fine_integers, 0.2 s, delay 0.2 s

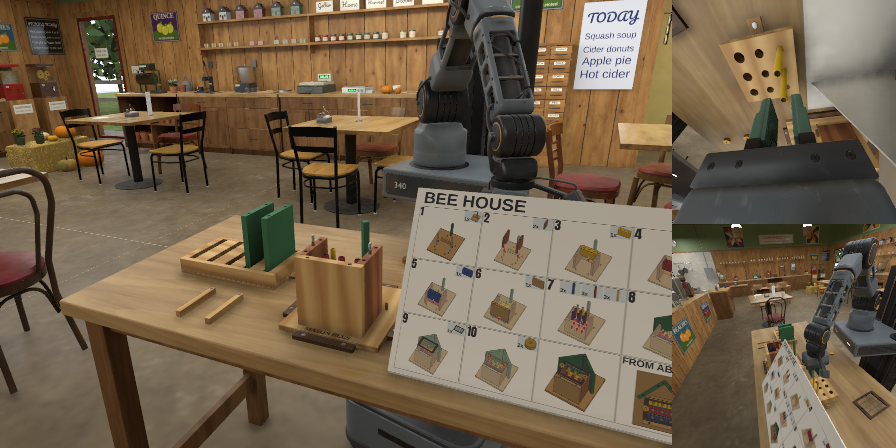R 419 313 155, 0 0 -100, 97 24 0, 20. Base. Camera 1210 562 468, -74 -59 -33, -62 78 -3
41921,31305,15545,-19392,-24691,24,2007,0,0,0

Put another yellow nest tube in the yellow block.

41906,31296,14354,-19443,-24652,11,2007,4,1,3
